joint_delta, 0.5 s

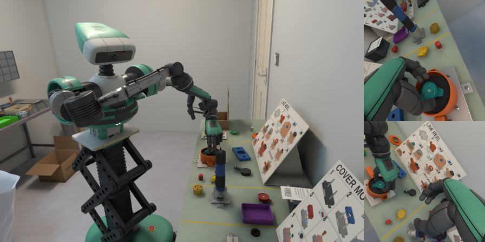R joints 103 20 -77 92 86 -68 16, 487 102 301, 0 1 -100, 52 86 1, 38, tips 15 20 124, 24 73 126, 6 74 125, -10 40 66, -21 39 60. L joints 27 81 -34 118 87 -46 -17, 434 262 77, -2 -1 -100, -69 72 0, 42, tips 15 -18 125, 24 -75 125, 6 -76 126, -10 -41 65, -22 -39 59. Torso joints 241. Base. Camera 1037 -684 621, -60 73 -33, 78 62 -5

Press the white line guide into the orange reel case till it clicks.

R500500500500500500500499t500501500i500499500m500500500r500500500l500500500 L507508509507512490504501t499501500i499498501m500501499r500500500l500500500 B500500500
